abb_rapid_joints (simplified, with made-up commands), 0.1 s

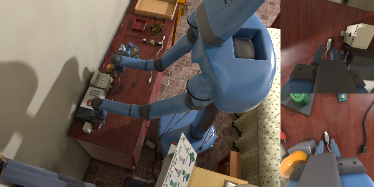R joints -5 26 80 -13 -109 101, 581 -220 42, -3 -22 -97, -98 18 -1, 24. L joints -4 38 62 -10 -98 83, 654 213 42, 3 17 -98, 98 -18 0, 30. Torso joints 630. Base. Camera 277 753 1470, 8 -49 -87, -99 -11 -3
T_ROB_R: MoveAbsJ [-5.1,26.4,80.1,-13.4,-108.7,101.5], v10, fine, tool0;
T_ROB_R: g_MoveTo 23.8;
T_ROB_L: MoveAbsJ [-4.2,37.5,61.6,-10.3,-98.1,82.5], v10, fine, tool0;
T_ROB_L: g_MoveTo 30.0;
Set_torso [629.5];
Set_base [0.0,0.0,0.0];

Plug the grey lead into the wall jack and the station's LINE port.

T_ROB_R: MoveAbsJ [-4.3,25.7,76.7,-13.2,-105.0,101.6], v200, fine, tool0;
T_ROB_L: MoveAbsJ [-3.8,37.4,57.3,-10.1,-93.5,82.8], v200, fine, tool0;
Set_base [0.1,0.1,0.0];
